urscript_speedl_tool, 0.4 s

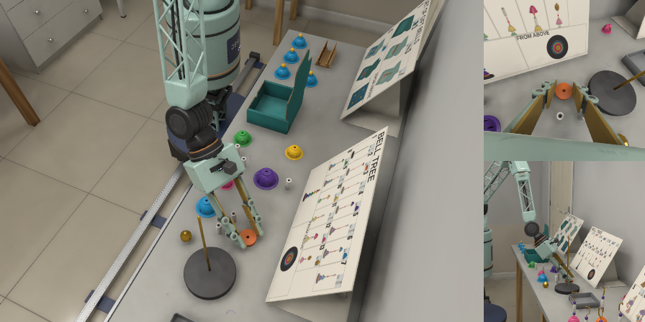R 8 903 442, 40 76 -52, -79 0 -61, 44. Base. Camera 935, -1 80 60, 100 1 0

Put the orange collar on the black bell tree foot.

speedl(in_tool([0.040, 0.006, -0.098, 0.00, 0.00, 0.00]), a=5)
rq_move(211)
set_base([0.000, 0.000, 0.000])
